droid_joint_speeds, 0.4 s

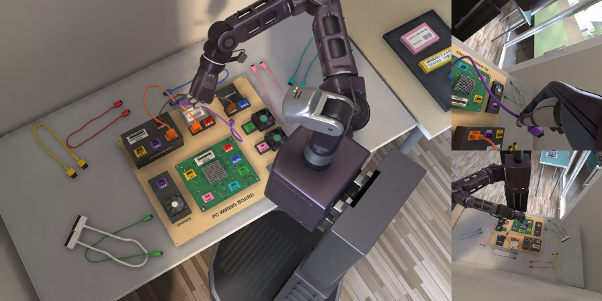R joints 107 46 -106 118 126 -45 -80, 408 -18 292, 34 26 -91, -60 80 0, 0, tips 13 35 106, 14 47 107, 5 38 53, -9 36 47, -18 35 42. Torso joints 725. Base. Camera -62 499 1583, 23 -33 -92, -77 -64 3

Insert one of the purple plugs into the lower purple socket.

[0.00, 0.00, 0.00, 0.00, 0.00, 0.00, 0.00, 1.00, 0.000, 0.000, 0.000, 0.000, 0.000, 0.000, 0.000, 0.000, 0.000, 0.000, 0.000, 0.000, 0.000, 0.000, 0.000, 0.000, 0.006, 0.022, 0.000]
